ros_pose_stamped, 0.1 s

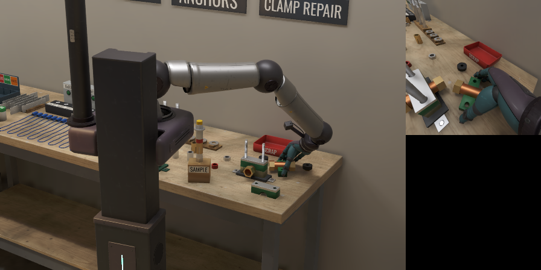R 561 -285 23, -14 45 -88, 96 29 0, 96, tips 15 -12 123, 21 106 124, 4 106 125, -13 107 121, -28 105 102. Base. Camera -1503 -717 969, 88 31 -37, 34 -94 0
pose: {position: {x: 0.5605, y: -0.2855, z: 0.0232}, orientation: {x: -0.580, y: -0.778, z: -0.144, w: 0.194}}
gripper: {position: 0.0960}
thumb: {thumb_x: 0.0147, thumb_y: -0.0121, thumb_z: 0.1230}
index: {index_x: 0.0208, index_y: 0.1063, index_z: 0.1240}
middle: {middle_x: 0.0039, middle_y: 0.1063, middle_z: 0.1254}
ring: {ring_x: -0.0126, ring_y: 0.1067, ring_z: 0.1212}
little: {little_x: -0.0278, little_y: 0.1051, little_z: 0.1017}
base: {forward: 0.0000, left: 0.0000, turn_left: 0.000}

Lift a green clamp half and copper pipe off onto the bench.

pose: {position: {x: 0.5557, y: -0.2810, z: 0.0482}, orientation: {x: -0.552, y: -0.798, z: -0.137, w: 0.200}}
thumb: {thumb_x: 0.0151, thumb_y: -0.0112, thumb_z: 0.1230}
index: {index_x: 0.0208, index_y: 0.1067, index_z: 0.1236}
middle: {middle_x: 0.0040, middle_y: 0.1066, middle_z: 0.1253}
ring: {ring_x: -0.0129, ring_y: 0.1063, ring_z: 0.1213}
little: {little_x: -0.0276, little_y: 0.1052, little_z: 0.1019}
base: {forward: 0.0001, left: 0.0001, turn_left: 0.000}
